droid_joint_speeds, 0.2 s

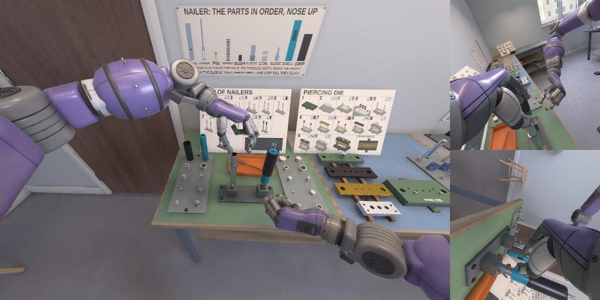R joints 86 70 -99 126 -108 -8 87, 434 -89 885, 86 37 -34, -40 92 0, 12, tips 15 28 124, 15 66 125, 6 43 74, -10 40 66. L joints 117 40 -87 87 136 -64 -43, 486 29 1027, -29 -26 -92, -12 96 -24, 34, tips 15 -22 124, 24 -72 126, 6 -71 125, -10 -41 66. Torso joints 409. Base. Head 10 42. Camera 176 14 1296, 73 13 -67, 17 -99 0

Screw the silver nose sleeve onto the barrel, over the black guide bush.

[-0.01, 0.00, 0.01, 0.00, 0.01, 0.00, -0.01, 0.87, 0.000, 0.000, 0.000, 0.000, 0.000, 0.000, 0.000, 0.000, 0.000, 0.000, 0.000, 0.000, -0.23, 0.14, 0.11, 0.03, 0.28, 0.22, 0.23, 0.64, 0.000, 0.000, 0.000, 0.000, 0.000, 0.000, 0.000, 0.000, 0.000, 0.000, 0.000, 0.000, 0.000, 0.000, 0.000, 0.00, 0.00, 0.00]
